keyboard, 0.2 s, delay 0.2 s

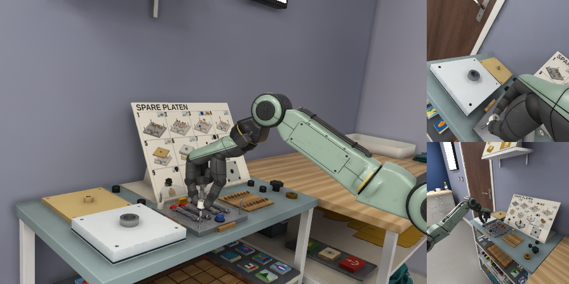R 1 291 795, -5 100 1, -87 -5 48, 3, tips 20 40 148, 21 70 150, 8 55 76, -13 52 68. Base. Camera 377, 2 19 98, 100 -9 0

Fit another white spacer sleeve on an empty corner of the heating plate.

> d1 f7 w1 x3
